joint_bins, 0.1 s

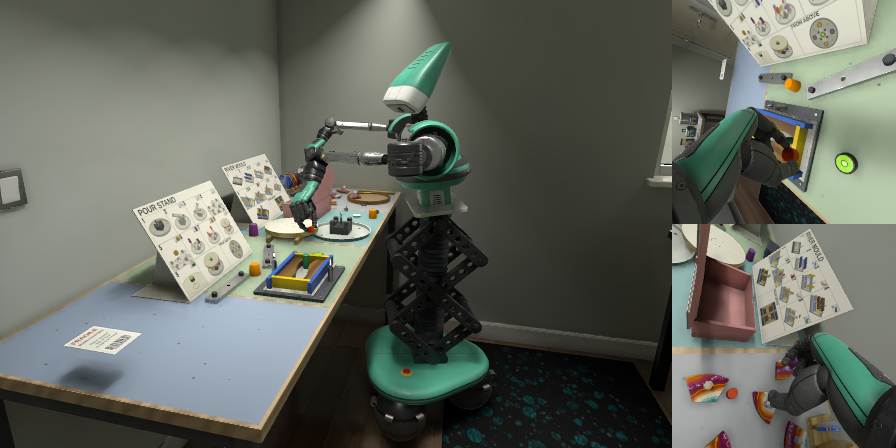R joints 80 93 -69 93 116 -65 -44, 472 -460 173, 0 1 -100, 77 64 1, 27, tips 16 18 124, 15 76 125, 6 44 74, -10 40 66, -22 39 60. L joints 109 71 -104 118 61 -99 77, 450 358 125, -32 17 -93, -76 -63 15, 10, tips 16 -27 124, 16 -61 126, 6 -44 67, -10 -41 60, -22 -40 54. Torso joints 243. Base. Camera 358 1726 546, 1 -96 -29, -100 -1 0

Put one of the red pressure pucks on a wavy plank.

128 128 128 128 128 128 128 71 128 128 128 128 128 128 128 128 128 128 128 128 128 128 128 124 136 130 119 121 138 135 0 128 128 128 128 128 128 128 128 128 128 128 128 128 128 128 128 128 128 128
